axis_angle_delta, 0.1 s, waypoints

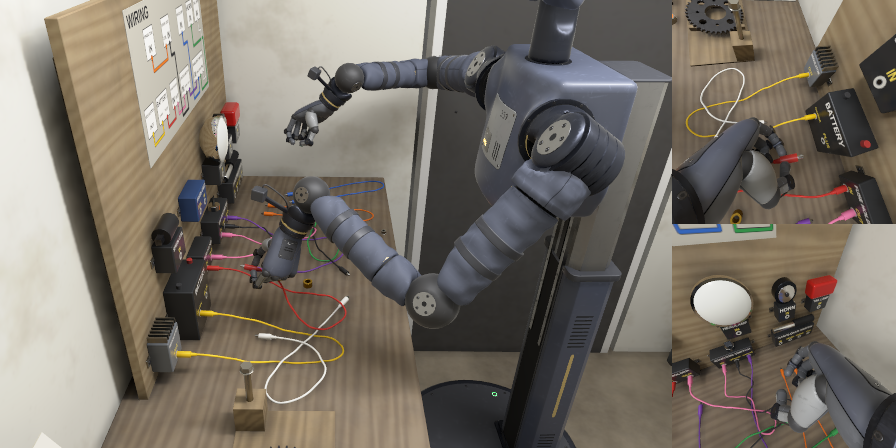R 523 -340 234, 27 47 -84, 69 -70 -17, 10, tips 18 29 107, 18 65 108, 6 43 75, -10 40 66, -21 39 60. L 607 40 110, 57 -48 -67, -2 -82 57, 1, tips 17 -34 107, 20 -56 107, 7 -45 63, -10 -43 56, -22 -42 51. Base. Camera 466 983 781, -3 -86 -51, -100 3 1

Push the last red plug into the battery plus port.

right position: 0.0 0.1 -0.1; rotation: 0.22 0.64 -0.74 0.8; gripper: 1.1; thumb: 0.0 0.0 0.0; index: 0.0 0.0 0.0; middle: 0.0 0.0 -0.1; ring: 0.0 0.0 0.0; little: 0.0 0.0 0.0
left position: 1.4 -0.1 -4.9; rotation: -0.73 -0.68 -0.08 0.3; thumb: 0.1 -1.0 -0.5; index: 0.1 1.0 -0.5; middle: 0.0 0.0 0.0; ring: 0.1 0.1 0.0; little: 0.1 0.1 0.0
base: 0.0 0.0 0.0
